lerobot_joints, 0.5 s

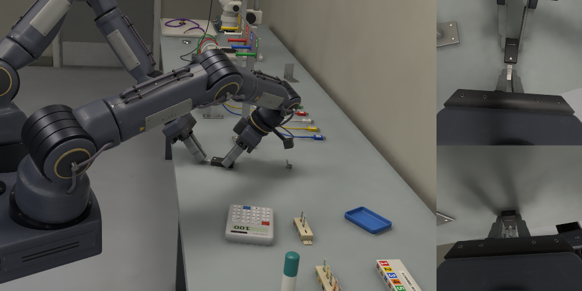R joints -2 74 9 42 -1 86 58, 582 -46 20, -38 41 -83, -74 -67 0, 29. L joints -6 48 6 107 -41 -1 -2, 532 11 18, 41 -46 -79, -74 -67 0, 9. Torso joints 473. Base. Camera -319 -1181 663, 56 73 -39, 81 -58 7
{"right_j1.pos": -1.9, "right_j2.pos": 73.7, "right_j3.pos": 9.5, "right_j4.pos": 42.0, "right_j5.pos": -0.9, "right_j6.pos": 85.9, "right_j7.pos": 58.1, "right_grip.pos": 26, "left_j1.pos": -6.4, "left_j2.pos": 48.3, "left_j3.pos": 6.0, "left_j4.pos": 106.8, "left_j5.pos": -40.9, "left_j6.pos": -1.0, "left_j7.pos": -1.9, "left_grip.pos": 8, "t1.pos": 472.7, "forward.pos": 0.0, "left.pos": 0.0, "turn_left.pos": 0.0}

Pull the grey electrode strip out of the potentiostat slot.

{"right_j1.pos": -1.9, "right_j2.pos": 73.5, "right_j3.pos": 9.4, "right_j4.pos": 42.4, "right_j5.pos": -0.9, "right_j6.pos": 85.7, "right_j7.pos": 58.2, "right_grip.pos": 50, "left_j1.pos": -4.4, "left_j2.pos": 47.3, "left_j3.pos": 9.7, "left_j4.pos": 106.6, "left_j5.pos": -42.1, "left_j6.pos": 3.3, "left_j7.pos": -3.2, "left_grip.pos": 6, "t1.pos": 472.7, "forward.pos": 0.0, "left.pos": 0.0, "turn_left.pos": 0.0}
